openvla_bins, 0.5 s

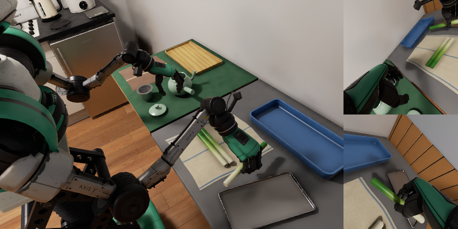R 233 147 720, 17 73 66, 72 36 -59, 14, tips 16 31 125, 21 61 126, 4 60 125, -12 59 122, -28 56 109. L -3 -93 928, 21 72 66, -97 23 5, 45, tips 15 -17 125, 21 -77 125, 4 -77 125, -12 -77 122, -28 -79 109. Base. Camera 692, -17 -73 -66

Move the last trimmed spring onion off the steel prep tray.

117 107 155 115 76 81 0 128 128 128 128 128 128 128 128 128 128 128 128 128 128 128 128 128 128 128 128 128 119 128 128 128 128 128 128 128 128 128 128 128 128 128 128 128 128 128 128
